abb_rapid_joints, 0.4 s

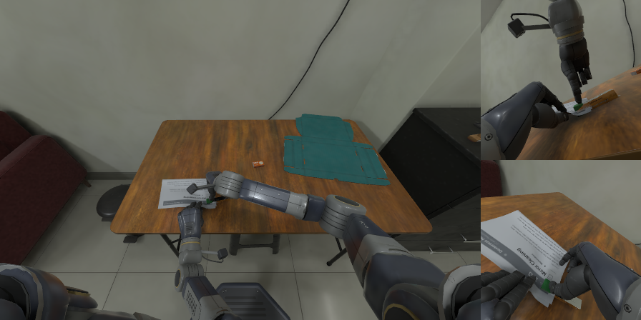R joints 8 50 -82 83 22 -61 65, 480 118 36, -3 23 -97, 96 29 4, 24, tips 19 20 124, 15 75 125, 6 44 74, -10 40 66, -22 39 60. L joints 82 -51 -26 93 105 -57 -139, 427 155 24, 84 3 -55, -54 -16 -83, 0, tips 16 -39 126, 18 -53 126, 6 -45 63, -10 -43 56, -22 -42 51. Torso joints 532. Base. Head 0 48. Camera 106 -4 642, 67 0 -74, 0 -100 0
T_ROB_R: MoveAbsJ [7.9,50.0,-81.7,82.8,21.8,-60.7,65.4], vmax, fine, tool0;
T_ROB_R: g_MoveTo 24.3;
T_ROB_R: Set_thumb [18.7,20.3,124.5];
T_ROB_R: Set_index [14.9,75.4,125.3];
T_ROB_R: Set_middle [6.0,43.8,74.2];
T_ROB_R: Set_ring [-9.8,40.1,66.1];
T_ROB_R: Set_little [-21.6,39.2,59.5];
T_ROB_L: MoveAbsJ [81.6,-50.6,-25.8,93.0,104.7,-57.3,-139.0], vmax, fine, tool0;
T_ROB_L: g_MoveTo 0.0;
T_ROB_L: Set_thumb [15.8,-39.4,125.7];
T_ROB_L: Set_index [17.8,-53.1,126.2];
T_ROB_L: Set_middle [6.3,-44.8,62.7];
T_ROB_L: Set_ring [-9.8,-42.6,55.6];
T_ROB_L: Set_little [-21.9,-41.6,50.8];
Set_torso [531.6];
Set_base [0.0,0.0,0.0];
Set_head [0.0,48.0];

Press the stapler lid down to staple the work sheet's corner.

T_ROB_R: MoveAbsJ [8.3,48.2,-82.9,82.8,18.0,-60.1,67.0], vmax, fine, tool0;
T_ROB_R: g_MoveTo 31.2;
T_ROB_R: Set_thumb [11.4,12.7,125.8];
T_ROB_R: Set_index [14.8,75.4,125.2];
T_ROB_R: Set_middle [5.7,44.0,73.8];
T_ROB_R: Set_ring [-9.8,40.0,66.0];
T_ROB_R: Set_little [-21.5,39.5,58.9];
T_ROB_L: MoveAbsJ [81.5,-50.8,-25.7,93.9,104.7,-57.0,-138.5], vmax, fine, tool0;
T_ROB_L: Set_thumb [16.7,-55.3,120.4];
T_ROB_L: Set_index [19.2,-38.2,120.3];
T_ROB_L: Set_middle [6.3,-44.6,63.3];
T_ROB_L: Set_ring [-9.9,-42.8,55.3];
T_ROB_L: Set_little [-21.5,-41.7,50.8];
Set_torso [530.1];
Set_base [-0.1,0.0,0.0];
Set_head [-0.1,48.1];
